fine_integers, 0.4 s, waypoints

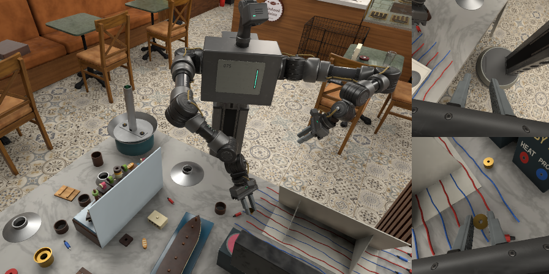R 616 72 54, 47 39 -79, 64 -77 0, 24. L 354 283 245, -11 -58 -81, -99 17 1, 33. Base. Camera 1345 -136 1036, -77 0 -64, -5 100 5
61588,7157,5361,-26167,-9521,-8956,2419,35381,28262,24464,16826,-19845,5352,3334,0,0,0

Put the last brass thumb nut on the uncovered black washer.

57060,-2092,9041,-26146,-9399,-9069,1520,44194,20945,20220,22404,-14304,7884,3334,-4,0,6
